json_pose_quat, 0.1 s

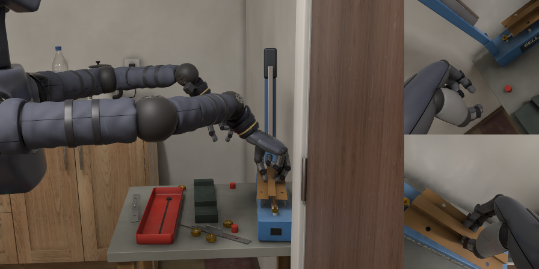R 706 0 108, 1 -1 -100, 97 -23 1, 13, tips 16 32 124, 24 61 125, 6 61 126, -10 43 56, -22 42 51. L 622 275 151, 0 0 -100, -97 24 0, 12, tips 15 -28 124, 16 -66 125, 6 -44 74, -10 -40 66, -21 -39 60. Base. Camera 375 -1163 525, 13 96 -24, 99 -14 -2
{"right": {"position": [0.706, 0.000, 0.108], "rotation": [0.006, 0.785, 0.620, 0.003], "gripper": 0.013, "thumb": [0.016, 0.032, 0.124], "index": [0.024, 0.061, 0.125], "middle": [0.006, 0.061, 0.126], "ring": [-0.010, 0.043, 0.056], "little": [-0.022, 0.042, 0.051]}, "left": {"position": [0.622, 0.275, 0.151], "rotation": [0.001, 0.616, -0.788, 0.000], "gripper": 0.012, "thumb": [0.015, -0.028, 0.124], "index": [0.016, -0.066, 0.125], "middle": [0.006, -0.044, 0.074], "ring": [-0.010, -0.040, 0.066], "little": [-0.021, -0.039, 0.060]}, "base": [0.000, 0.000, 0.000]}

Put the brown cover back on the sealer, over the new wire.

{"right": {"position": [0.710, -0.003, 0.090], "rotation": [0.008, 0.785, 0.619, 0.004], "gripper": 0.000, "thumb": [0.017, 0.047, 0.120], "index": [0.023, 0.053, 0.124], "middle": [0.006, 0.052, 0.123], "ring": [-0.011, 0.043, 0.055], "little": [-0.021, 0.041, 0.052]}, "left": {"thumb": [0.015, -0.029, 0.124], "index": [0.015, -0.066, 0.125], "middle": [0.007, -0.044, 0.074]}}
